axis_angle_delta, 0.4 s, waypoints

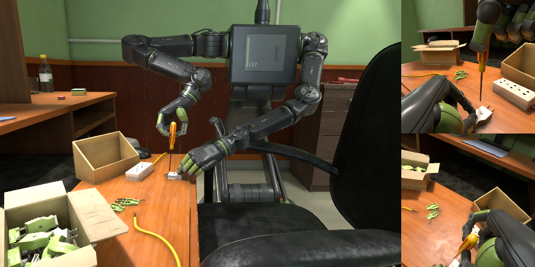R 394 -360 137, 35 3 -94, 15 -99 3, 4, tips 17 31 108, 26 55 109, 7 45 63, -10 43 56, -22 42 51. L 404 -331 27, -14 -67 -73, -80 51 -31, 0, tips 18 -37 120, 18 -49 124, 6 -45 63, -10 -43 56, -22 -42 51. Camera 1155 -299 342, -97 4 -24, 4 100 1

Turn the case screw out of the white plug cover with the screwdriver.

right position: 0.0 -0.1 -0.2; rotation: 0.01 0.57 -0.82 0.5; gripper: 0.0; thumb: 0.2 0.0 -0.2; index: -0.6 -0.5 -0.4; middle: 0.0 0.0 0.1; ring: -0.1 -0.1 0.0; little: 0.0 0.0 0.1
left position: 0.0 0.1 -0.2; rotation: 0.87 -0.27 0.41 0.2; thumb: -0.2 0.1 0.1; index: 0.0 0.3 -0.2; middle: 0.0 0.1 0.1; ring: 0.0 0.0 0.0; little: 0.0 0.0 0.0
